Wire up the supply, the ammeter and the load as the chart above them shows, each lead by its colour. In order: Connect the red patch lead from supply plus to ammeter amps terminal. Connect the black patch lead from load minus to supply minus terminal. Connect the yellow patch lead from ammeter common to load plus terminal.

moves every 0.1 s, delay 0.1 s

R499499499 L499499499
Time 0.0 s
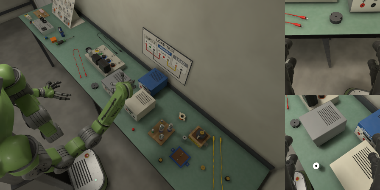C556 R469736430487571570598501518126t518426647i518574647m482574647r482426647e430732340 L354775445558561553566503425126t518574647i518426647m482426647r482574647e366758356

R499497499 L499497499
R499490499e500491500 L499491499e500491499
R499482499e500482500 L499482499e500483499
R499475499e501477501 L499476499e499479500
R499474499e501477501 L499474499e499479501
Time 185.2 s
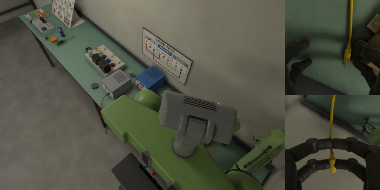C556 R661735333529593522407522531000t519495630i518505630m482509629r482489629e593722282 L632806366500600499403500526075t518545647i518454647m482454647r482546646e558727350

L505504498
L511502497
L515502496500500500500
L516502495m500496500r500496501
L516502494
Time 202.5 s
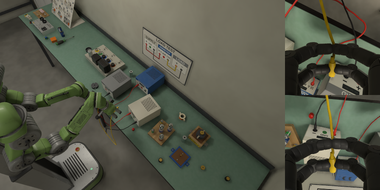C556 R456755393527593524426504567000t518494631i518505630m482509629r482489629e389731330 L423786424540591510418530549000t519505629i518494629m482490629r482510629e325740398

R465511534501502509500 L484505535502510513500
R467516533499503509500 L488506529498508514500
R469521530497503509500 L489507526495507514500
R473521524498502506500 L490508524493508514500
R478518518500502503500 L490509522493508514500
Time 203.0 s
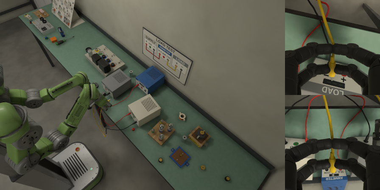C556 R437764411515596523430494571000t518494631i518505630m482509629r482489629e389730335 L415790442523597505424515563000t519505629i518494629m482490629r482510629e332737404

R486511509 L492513522493508512500
L495517521494508509500
L500520516496506505500
L505520509499503501500
L505512503
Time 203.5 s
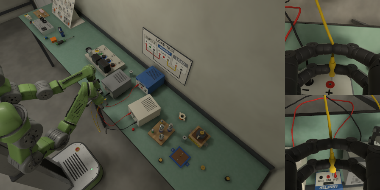C556 R431769416513596523431492572000t518494631i518505630m482509629r482489629e388731336 L411798454504600491432509572000t519505629i518494629m482490629r482510629e345733416

L501503500501501500500
hold
L499499499
hold
hold
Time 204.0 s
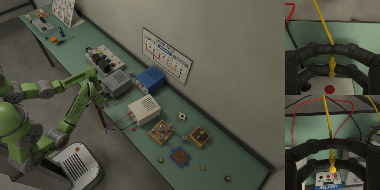C556 R431769415513596523431492572000t518494631i518505630m482509629r482489629e388731336 L413802455503600491433509574000t519505629i518494629m482490629r482510629e347733417

R500500499 L501499499
R501500499
L500499499
hold
hold
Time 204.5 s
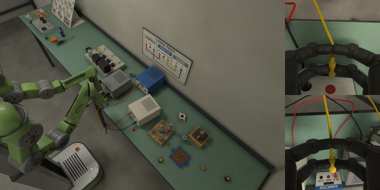C556 R432769415513596523431492572000t518494631i518505630m482509629r482489629e388731336 L413802454503600491433509574000t519505629i518494629m482490629r482510629e347733417

R499499499
hold
L500499500
L502498501500499500500
L503496501
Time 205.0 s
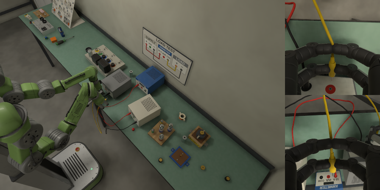C556 R432769415513596523431492572000t518494631i518505630m482509629r482489629e388731336 L413802455503600491433509574000t519505629i518494629m482490629r482510629e347733417

L503496502
L502497502
L503498502
L503499502
L503500503
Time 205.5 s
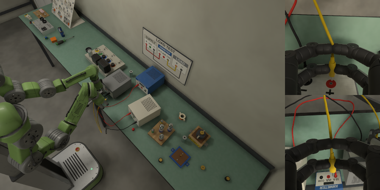C556 R432769415513596523431492572000t518494631i518505630m482509629r482489629e388731336 L415801456503600491432509573000t519505629i518494629m482490629r482510629e349731419

L503500503
L504501503
L503503502
L503501502
L503499502
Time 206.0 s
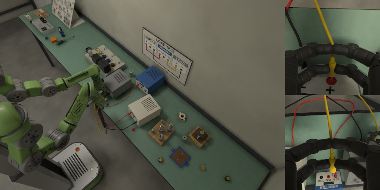C556 R432769415513596523431492572000t518494631i518505630m482509629r482489629e388731336 L417802458503600491432509573000t519505629i518494629m482490629r482510629e352730420

L503498503
L503499504
L504498504
L504497504
L504497504
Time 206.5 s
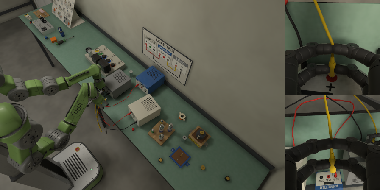C556 R431769415513596523431492572000t518494631i518505630m482509629r482489629e388731336 L419802459503600491432509573000t519505629i518494629m482490629r482510629e354729422

L505496505
L506495506
L507495506
L507494507
L507494507i500533468
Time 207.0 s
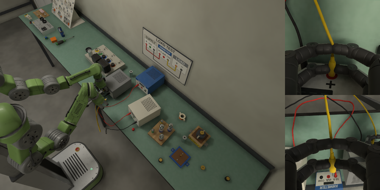C556 R431769415513596523431492572000t518494631i518505630m482509629r482489629e388731336 L420802460503600491432509573000t519505629i518494629m482490629r482510629e355728423

hold
Lm500533471r500468471
hold
hold
L502496502
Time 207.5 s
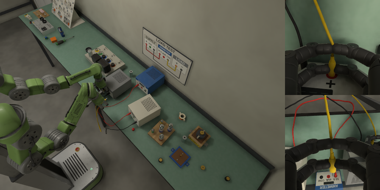C556 R431769415513596523431492572000t518494631i518505630m482509629r482489629e388731336 L420802460503600491432508573000t519505629i518494630m482490629r482509629e356728424

L498498499
L497498498
hold
R498498498500500500500
hold
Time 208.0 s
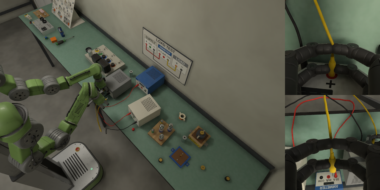C556 R432769416513597523431492572000t518494631i518505630m482509629r482489629e388731336 L420802460503600491432509573000t519505629i518494630m482490629r482510629e354729422

hold
hold
hold
hold
hold
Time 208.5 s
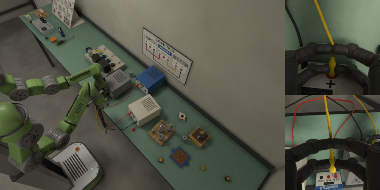C556 R432769415513597523431492572000t518494631i518505630m482509629r482489629e388731336 L420802460503600491432509573000t519505629i518494630m482490629r482510629e354729422

hold
hold
hold
hold
hold
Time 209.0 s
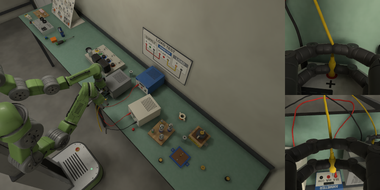C556 R432769415513597523431492572000t518494631i518505630m482509629r482489629e388731336 L420802460503600491432509573000t519505629i518494630m482490629r482510629e354729422

hold
hold
hold
hold
hold
